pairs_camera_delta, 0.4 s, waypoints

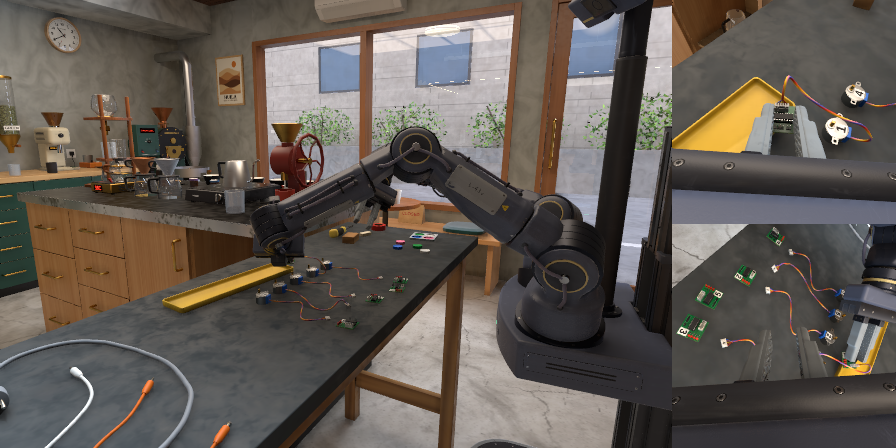R 68 -7 1030, -31 78 -54, -88 -45 -15, 24. L -127 81 1033, 1 34 94, 100 -1 0, 19. Camera 349, 0 -98 -21

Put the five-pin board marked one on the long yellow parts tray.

R: position x=+0 y=+0 z=+0 | L: position x=-23 y=+9 z=+14 rotation rx=+0.3 ry=-0.2 rz=+0.3 grip=-8
